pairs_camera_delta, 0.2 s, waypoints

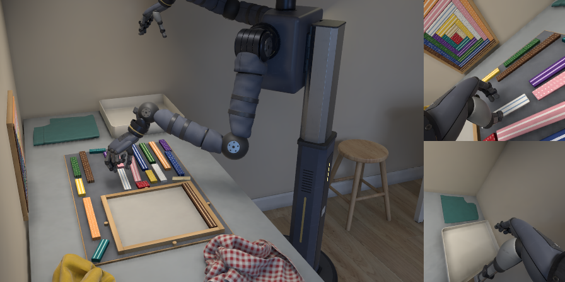R -248 -449 1936, -1 91 40, -88 -20 43, 96, tips 15 -12 123, 21 106 124, 4 106 125, -13 107 122, -28 104 102. L -318 91 1621, -1 92 40, 93 -14 33, 28, tips 15 -25 125, 24 -68 126, 6 -68 125, -10 -40 66, -21 -39 60. Base. Camera 804, 1 -91 -40

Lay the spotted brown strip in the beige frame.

R: position x=+0 y=+0 z=+0 rotation rx=-0.1 ry=+0.0 rz=+0.0 | L: position x=-45 y=-13 z=+26 rotation rx=+0.1 ry=-0.1 rz=+0.3 grip=+1 thumb thumb_x=+0 thumb_y=+0 thumb_z=+0 index index_x=+0 index_y=+0 index_z=+0 middle middle_x=+0 middle_y=+0 middle_z=+0 ring ring_x=+0 ring_y=+1 ring_z=-1 little little_x=-1 little_y=+0 little_z=+0 | base forward=+0 left=+0 turn_left=+0.0
